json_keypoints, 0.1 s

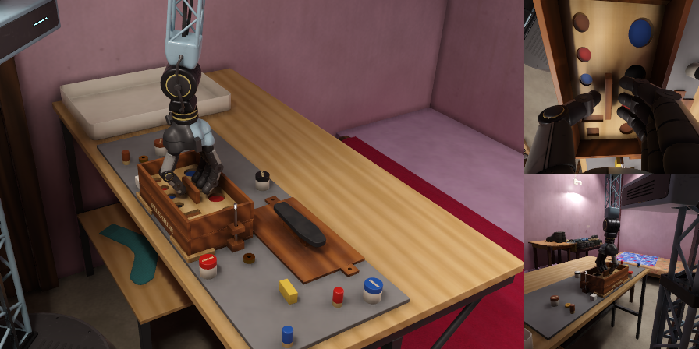R 481 195 112, 3 5 -100, 75 66 6, 29, tips 0 -31 175, 30 21 178, 0 22 178, -30 22 178. Camera 889 -1025 891, -16 85 -51, 98 20 2
{"arm": {"points": [477.1, 189.3, 232.1, 463.0, 178.5, 110.9, 499.7, 210.9, 113.7], "thumb": [0.0, -30.7, 175.3], "index": [30.3, 21.0, 177.7], "middle": [0.0, 21.5, 177.7], "ring": [-30.3, 21.6, 177.7]}}

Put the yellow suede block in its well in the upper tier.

{"arm": {"points": [477.3, 189.5, 249.6, 463.5, 179.1, 128.4, 499.5, 210.8, 131.1], "thumb": [0.0, -28.2, 175.4], "index": [30.3, 22.3, 177.7], "middle": [0.0, 22.8, 177.7], "ring": [-30.3, 22.0, 177.8]}}
